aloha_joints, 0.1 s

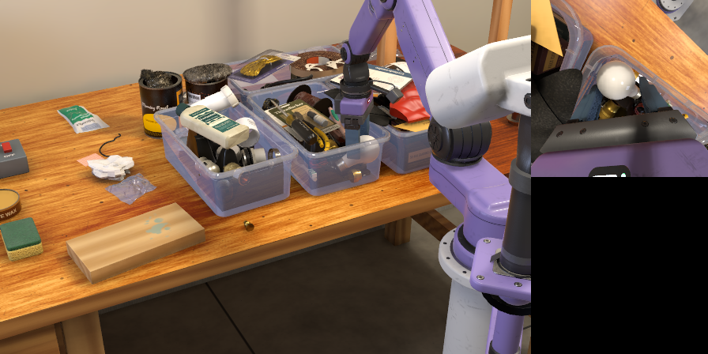R joints 53 2 51 87 -4 43 -51, 320 -468 80, -6 0 -100, 2 100 0, 67. Camera -4 1013 876, 30 -81 -50, -94 -33 -2
[0.925, 0.034, 0.898, 1.527, -0.078, 0.754, -0.884, 0.71]

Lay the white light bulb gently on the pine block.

[0.924, 0.034, 0.896, 1.532, -0.079, 0.751, -0.883, 0.63]
